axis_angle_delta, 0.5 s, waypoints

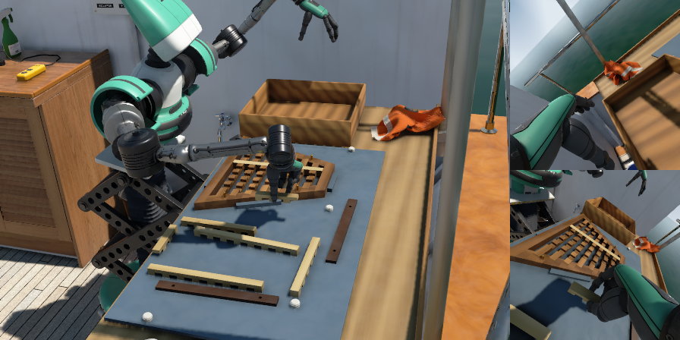R 540 -315 937, -12 -2 -99, -7 100 -1, 0, tips 15 33 125, 21 62 125, 6 34 76, -13 63 122, -19 33 63. L 462 473 1101, 0 0 -100, -100 0 0, 96, tips 15 12 123, 21 -106 124, 4 -106 125, -12 -107 122, -28 -104 102. Base. Camera 923 -1483 1677, -31 82 -48, 95 32 -6

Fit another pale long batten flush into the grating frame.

right position: -8.4 17.3 0.0; rotation: 0.47 -0.76 -0.45 1.8; gripper: 0.0; thumb: 0.0 0.7 -0.2; index: 0.0 -0.6 -0.1; middle: 0.0 0.0 0.1; ring: 0.0 -0.1 0.0; little: 0.0 0.0 0.0
left position: 0.0 0.0 0.0
base: 0.0 0.0 0.0
